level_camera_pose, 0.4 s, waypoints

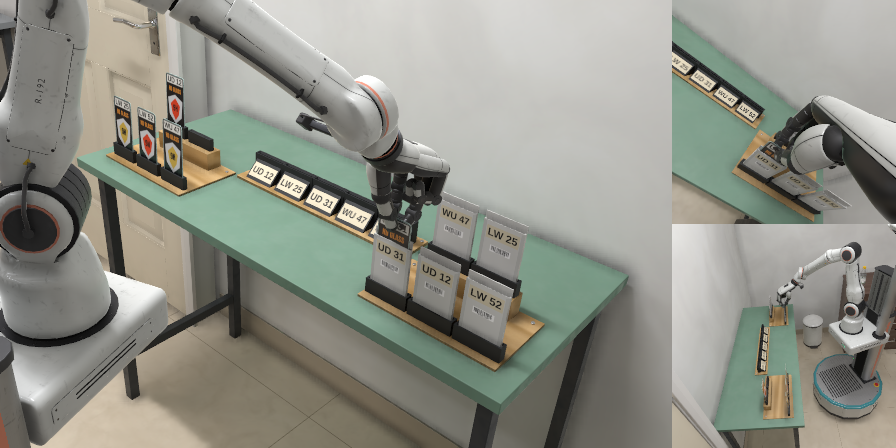R 129 594 1050, 5 99 9, 62 -10 78, 0, tips 21 59 176, 33 75 178, 3 74 177, -14 60 81, -29 54 76. Base. Camera 770, 3 50 86, 100 -5 0
R532649513505599509562490578000t500500500i500500500m500500500r500500500l500500500 B500500500

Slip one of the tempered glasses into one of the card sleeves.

R532652512505599509563490577000t504538482i496482492m504481489r500501499l501501501
